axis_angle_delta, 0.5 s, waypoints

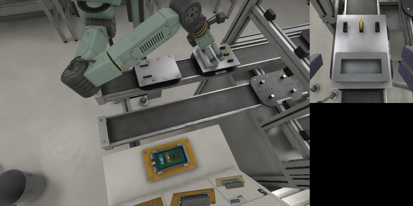R 348 483 97, -23 61 -76, 94 35 0, 117. Base. Camera 834 279 568, -43 -1 -90, -9 100 4

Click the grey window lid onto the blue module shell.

position: 0.1 -0.1 -3.4; rotation: -0.07 -0.05 1.00 0.5
